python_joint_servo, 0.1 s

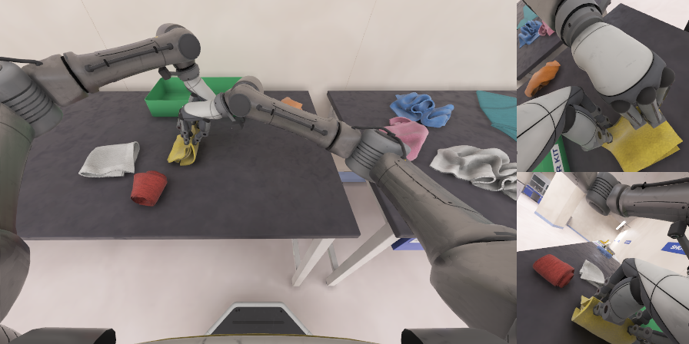R joints 69 21 -54 94 85 -46 -15, 601 213 100, 1 42 -91, 0 91 42, 4, tips 16 35 135, 26 55 136, 6 56 138, -11 51 132. L joints 83 50 -68 86 100 -84 -37, 692 204 96, -1 43 -90, 0 90 43, 2, tips 16 -36 135, 25 -53 135, 2 -54 134, -12 -48 130. Torso joints 587. Base. Head 0 49. Camera 135 1 482, 66 0 -75, 0 -100 0
right.servo_j([1.198, 0.366, -0.945, 1.649, 1.478, -0.799, -0.267])
right.gripper.move(0.004)
right.move_thumb(0.016, 0.035, 0.135)
right.move_index(0.026, 0.055, 0.136)
right.move_middle(0.006, 0.056, 0.138)
right.move_ring(-0.011, 0.051, 0.132)
left.servo_j([1.443, 0.875, -1.195, 1.503, 1.750, -1.469, -0.649])
left.gripper.move(0.002)
left.move_thumb(0.016, -0.036, 0.135)
left.move_index(0.025, -0.053, 0.135)
left.move_middle(0.002, -0.054, 0.134)
left.move_ring(-0.012, -0.048, 0.130)
torso.move(0.587)
base.move(0.000, 0.000, 0.000)
head.move(0.001, 0.850)

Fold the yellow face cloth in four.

right.servo_j([1.155, 0.398, -0.945, 1.678, 1.486, -0.797, -0.295])
right.gripper.move(0.000)
right.move_thumb(0.022, 0.080, 0.112)
right.move_index(0.018, 0.029, 0.122)
right.move_middle(0.005, 0.038, 0.127)
right.move_ring(-0.011, 0.045, 0.129)
left.servo_j([1.428, 0.838, -1.204, 1.504, 1.723, -1.444, -0.624])
left.gripper.move(0.000)
left.move_thumb(0.023, -0.083, 0.111)
left.move_index(0.018, -0.029, 0.123)
left.move_middle(0.005, -0.044, 0.128)
left.move_ring(-0.011, -0.045, 0.128)
head.move(0.002, 0.849)
